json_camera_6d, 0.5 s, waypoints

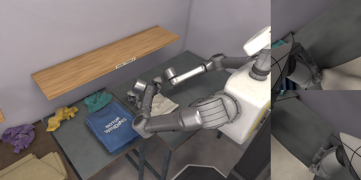R 167 8 1627, 6 78 62, -67 -43 61, 0, tips 17 39 134, 17 62 135, 7 47 79, -11 43 71. L -1 96 1550, 14 83 54, 63 35 -69, 0, tips 17 -42 133, 18 -57 134, 7 -48 68, -11 -46 60. Base. Camera 1139, 0 -74 -67
{"right": {"position": [0.167, 0.008, 1.627], "rotation": [-0.740, 0.452, -0.497, -0.669, -0.426, 0.609], "gripper": 0.000, "thumb": [0.017, 0.039, 0.134], "index": [0.017, 0.062, 0.135], "middle": [0.007, 0.047, 0.079], "ring": [-0.011, 0.043, 0.071]}, "left": {"position": [-0.001, 0.096, 1.550], "rotation": [0.762, -0.439, 0.475, 0.632, 0.349, -0.692], "gripper": 0.000, "thumb": [0.017, -0.042, 0.133], "index": [0.018, -0.057, 0.134], "middle": [0.007, -0.048, 0.068], "ring": [-0.011, -0.046, 0.060]}, "base": [0.000, 0.000, 0.000]}

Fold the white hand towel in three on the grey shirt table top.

{"right": {"position": [0.182, 0.032, 1.625], "rotation": [-0.740, 0.451, -0.498, -0.671, -0.444, 0.594], "gripper": 0.013, "thumb": [0.015, 0.029, 0.134], "index": [0.016, 0.072, 0.135], "middle": [0.007, 0.047, 0.080], "ring": [-0.011, 0.044, 0.071]}, "left": {"position": [-0.001, 0.096, 1.550], "rotation": [0.763, -0.441, 0.474, 0.632, 0.348, -0.693], "gripper": 0.000, "thumb": [0.018, -0.053, 0.129], "index": [0.019, -0.047, 0.130], "middle": [0.007, -0.048, 0.068], "ring": [-0.011, -0.046, 0.060]}, "base": [0.000, 0.000, 0.000]}
